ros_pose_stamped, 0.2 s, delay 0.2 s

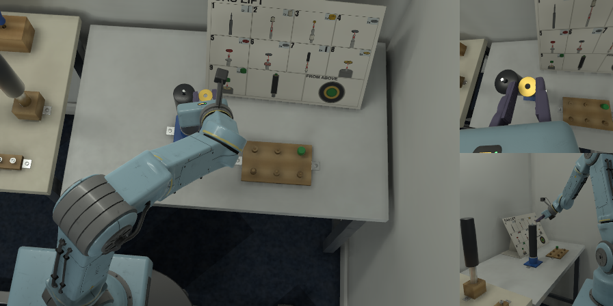R 511 -239 273, 80 18 -58, 22 -98 0, 30. Camera -12 -324 1415, 32 3 -95, 8 -100 0
pose: {position: {x: 0.5106, y: -0.2389, z: 0.2726}, orientation: {x: -0.883, y: -0.098, z: -0.456, w: 0.049}}
gripper: {position: 0.0297}

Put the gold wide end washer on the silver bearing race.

pose: {position: {x: 0.5203, y: -0.1903, z: 0.2775}, orientation: {x: -0.882, y: -0.109, z: -0.456, w: 0.055}}
gripper: {position: 0.0004}
